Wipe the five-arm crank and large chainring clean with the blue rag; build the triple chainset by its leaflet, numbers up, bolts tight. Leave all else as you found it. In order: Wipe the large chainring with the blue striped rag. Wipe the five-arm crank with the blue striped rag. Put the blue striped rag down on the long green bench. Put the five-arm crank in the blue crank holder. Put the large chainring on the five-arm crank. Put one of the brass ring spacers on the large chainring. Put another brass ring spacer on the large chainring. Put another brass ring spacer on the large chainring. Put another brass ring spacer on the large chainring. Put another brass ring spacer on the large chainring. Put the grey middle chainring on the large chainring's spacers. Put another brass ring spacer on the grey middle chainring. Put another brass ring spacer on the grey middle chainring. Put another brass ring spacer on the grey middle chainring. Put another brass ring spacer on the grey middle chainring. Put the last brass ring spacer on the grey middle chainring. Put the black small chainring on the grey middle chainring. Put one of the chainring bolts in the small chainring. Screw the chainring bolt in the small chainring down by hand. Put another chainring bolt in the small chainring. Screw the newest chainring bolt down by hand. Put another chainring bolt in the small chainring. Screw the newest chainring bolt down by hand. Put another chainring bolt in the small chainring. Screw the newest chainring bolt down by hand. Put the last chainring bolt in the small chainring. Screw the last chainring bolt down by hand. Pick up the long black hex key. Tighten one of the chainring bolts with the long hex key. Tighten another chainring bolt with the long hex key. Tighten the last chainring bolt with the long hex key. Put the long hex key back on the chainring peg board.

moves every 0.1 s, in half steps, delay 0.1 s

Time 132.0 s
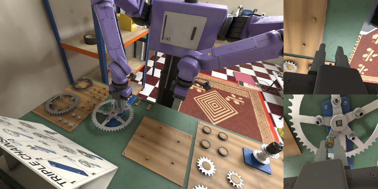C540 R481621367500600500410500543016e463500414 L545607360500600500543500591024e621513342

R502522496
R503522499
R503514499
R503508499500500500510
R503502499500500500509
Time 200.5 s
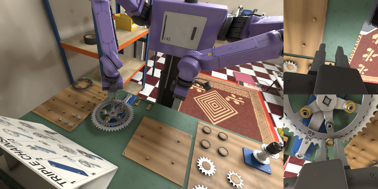C540 R468619380496600506403497477017e461494420 L545607360499600500543500590024e621513342

hold
hold
hold
hold
hold
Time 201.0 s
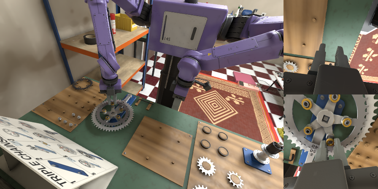C540 R469620374500600500401500485017e459497420 L545607360500600500543500590024e621513342

Re504494502
Re524484489
Re541478480
R503500497e543480481
Re542484483
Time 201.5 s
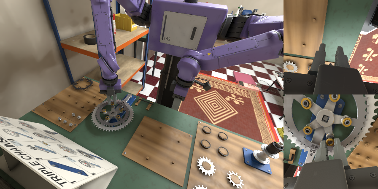C540 R469621374500600500401500485017e465494417 L545607360500600500543500590024e621513342

Re533490488
hold
hold
hold
hold
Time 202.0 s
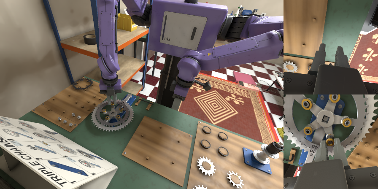C540 R469620374500600500401500485017e474492413 L545607360500600500543500590024e621513342

R503508499
R503516499
R503520499
R501520498
R501514498
R503508499500500500510
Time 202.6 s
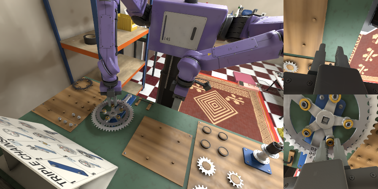C540 R469623374500600500401500485017e474494412 L545607360500600500543500590024e621513342

R503502499500500500508
hold
hold
R500498500
R493486510
R481474524
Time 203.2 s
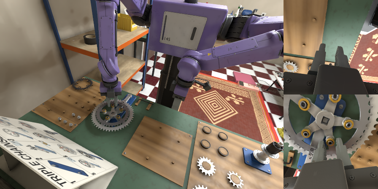C540 R469624374500600500401500485025e474494412 L545607360500600500543500590024e621513342

R459474550
R439484576500498500505
R423496600
R414502609
R413502613500498500500
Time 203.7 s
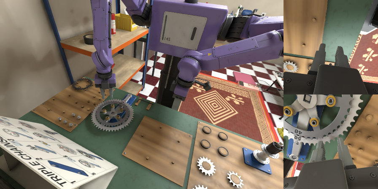C540 R459620386500600500401500484030e468489421 L545607360499600500543500590024e621513342

R410502614
R412502615
R410502614502498501500
R413502613
R415504607502496501500
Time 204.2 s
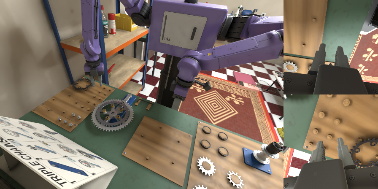C540 R439620411501600499401501483030e455486439 L545607360499600500543500590024e621513342

R431516590
R450526566
R473524538
R487514516
hold
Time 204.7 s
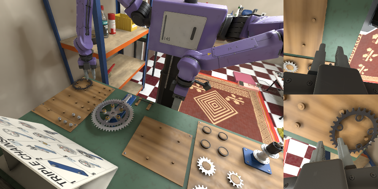C540 R426623429501600500402501481030e447489454 L545607360500600500543500590024e621513342

hold
hold
hold
hold
R502520496499500502500
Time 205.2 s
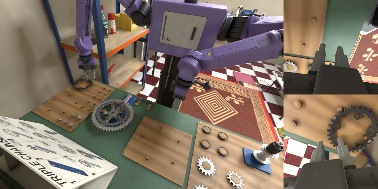C540 R425623429500600500402500481030e447490454 L545607360500600500543500590024e621513342

R502538494
R502550496
R502544496
R503536499
R503526499
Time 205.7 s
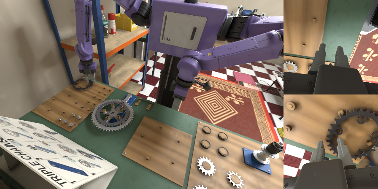C540 R425631429500600500402500481030e444495449 L545607360500600500543500590024e621513342

R503516499
R503508499499500502470
hold
hold
hold
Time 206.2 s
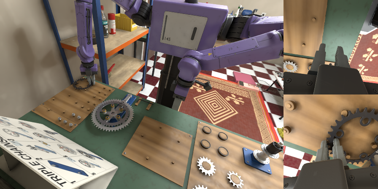C540 R426634429500600500402500481013e443497447 L545607360499600500543500591024e621513342

R495498496
R495480496
R496456494499502502500
R498426488499516502500
R513412479500532500500
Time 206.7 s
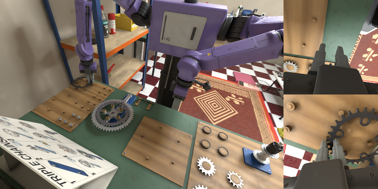C540 R424629429500600499402499482013e444495448 L545607360500600500543500590024e621513342

R535422448502548501500
R556446413502558501500
R571474385500562500500
R576492373500564500500
R579500371498564499500
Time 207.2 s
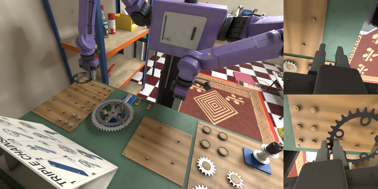C540 R433617414499600500402499520013e456484442 L545607360500600500543500591024e621513342

R581500371498566499500
R581500371498566499500
R579500371498566499500
R579500371498564499500
R579500371498564499500e549532441
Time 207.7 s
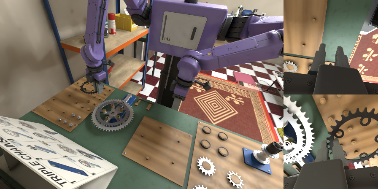C540 R450617388499600501423498564013e471486420 L545607360500600500543500590024e621513342

R579500371498564499500
R578500372498566499500
R577500376498564499500
R571502385497558501500
R561506402497548501500e527542466
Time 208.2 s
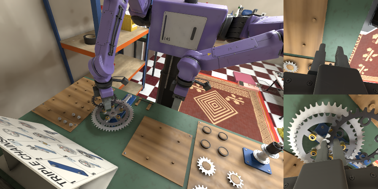C540 R466616361500600501462499592013e488494406 L545607360500600500543500590024e621513342

R547508425498536499500e506536476
R528508455498522499500e488522488
R511504479e482510497
Re481502503
hold
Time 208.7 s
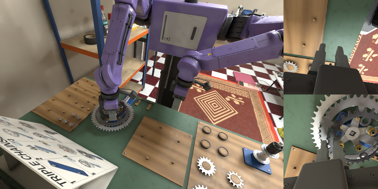C540 R474618348500600500482500598013e494501401 L545607360500600500543500590024e621513342

hold
R501502498
R501506498502500501500
R500512500
R500516500e474506500
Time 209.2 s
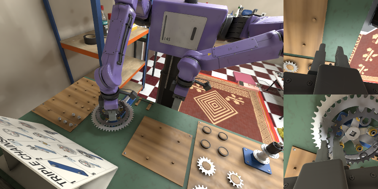C540 R474618348500600500482500598013e494501401 L545607360500600500543500590024e621513342

R500516500499502502500e474506500
R501516498e473506502
R503516499e476508501
R503516499e473508502
R503514499e474508500
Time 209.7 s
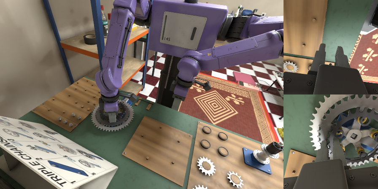C540 R473621348499600500482500598013e493503400 L545607360500600500543500591024e621513342

R503514499e474508500
R503514499
R503512499
hold
hold
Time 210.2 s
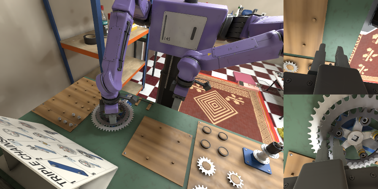C540 R473624348499600500482500598013e492505399 L545607360500600500543500591024e621513342

R501502498500500500514
hold
hold
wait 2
R498484499502488501500
R491462501502470501500
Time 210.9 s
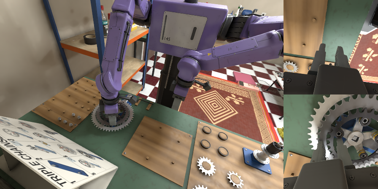C540 R473624348499600500482500598027e492505399 L545607360500600500543500590024e621513342

R460456507500440500500
R424466515500414500500
R392484524500392500500
R376496526500380500500
R371502528500374500500 L501502498
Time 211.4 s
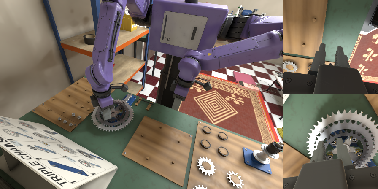C540 R463617351499600500441499580027e481500404 L545607360499600500543500591024e621513342

R370504529500372500500
R377512528500374500500
R387526526499378502500
R420548520499394502500
R455564509499414502500
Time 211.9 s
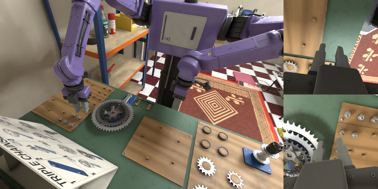C540 R435618357500600499400500500027e457507415 L545607360499600500543500590024e621513342

R486556503501446503500
R501534498501472503500
R505510498499492502500
hold
hold
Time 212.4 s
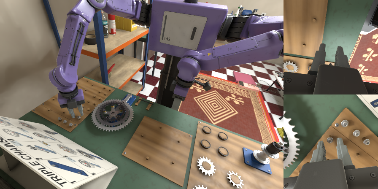C540 R429628358500600500408499460027e452516416 L545607360500600500543500591024e621513342

R503510497
R506518496501500498500
R506522496
R505520498
R503514499502500501500
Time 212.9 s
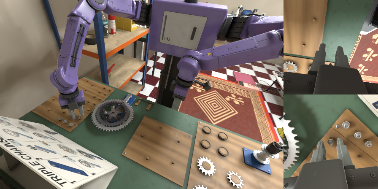C540 R430629358500600499408500460027e452518416 L545607360500600500543500590024e621513342

R503508499502500501473
hold
R504502502500500500500
hold
R502498501500498500500
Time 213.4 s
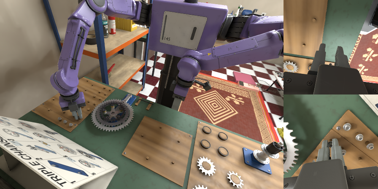C540 R430631358500600500408500460009e452519415 L545607360500600500543500590024e621513342

R503480499500482500500
R503456499500458500500
R505432498500420500500e468476545
R511422500500390500500
R531434498500370500500
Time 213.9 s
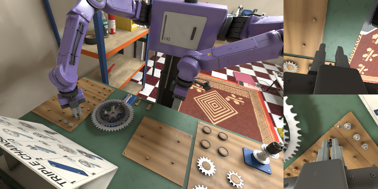C540 R430625358500600500419500441009e451515418 L545607360500600500543500590024e621513342

R554452497500364500500
R577476493500364500500
R586490493500364500500e481510520
R591498491500362500500e482516516
R590502493500362500500e482524512
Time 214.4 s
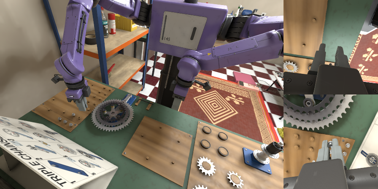C540 R441615357500600500505500400009e448511424 L545607360500600500543500590024e621513342

R590502493500362500500
R591502495500364500500
R592502493500364500500
R592502493500362500500
R590502493501362498500e492528499
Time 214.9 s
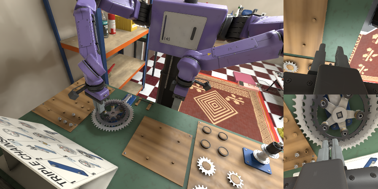C540 R460615356500600500588500453009e447514423 L545607360500600500543500590024e621513342

R587504494501366498500e493530497
R574512495501380498500e493534497
R559520495500400500500e492534499
R534520497500436500500
hold
